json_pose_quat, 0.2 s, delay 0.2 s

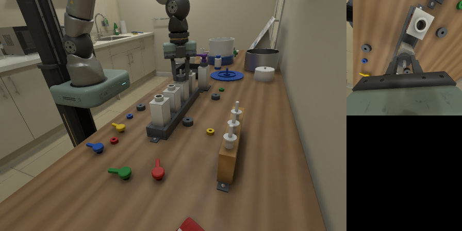R 495 11 126, 0 0 -100, 90 44 0, 35. Base. Camera 727 -604 330, -36 80 -49, 93 37 -7
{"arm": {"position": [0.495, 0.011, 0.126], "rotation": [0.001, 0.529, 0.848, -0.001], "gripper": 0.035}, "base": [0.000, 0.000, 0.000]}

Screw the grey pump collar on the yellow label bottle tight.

{"arm": {"rotation": [0.002, 0.852, 0.524, 0.003], "gripper": 0.028}}
